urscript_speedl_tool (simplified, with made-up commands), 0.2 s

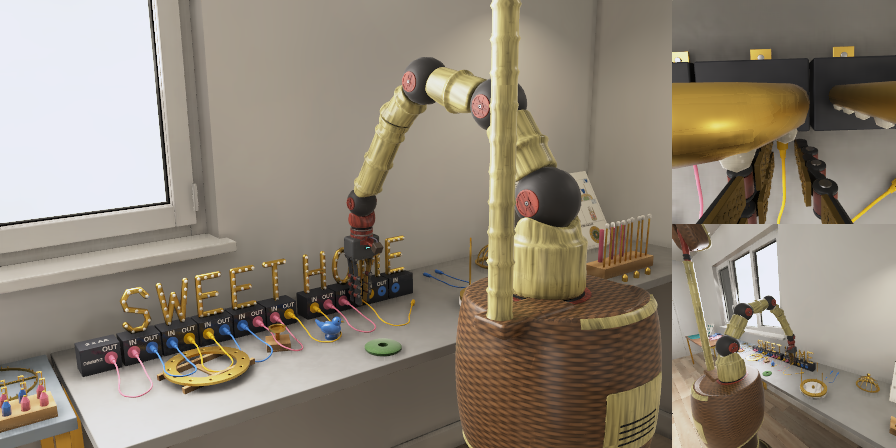R 53 625 1791, -3 100 5, 84 0 54, 23. Base. Camera 671, -1 22 97, 100 3 0

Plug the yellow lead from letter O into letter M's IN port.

speedl(in_tool([-0.014, 0.017, -0.060, -0.01, -0.01, 0.05]), a=5)
rq_move(211)
set_base([0.000, 0.000, 0.00])
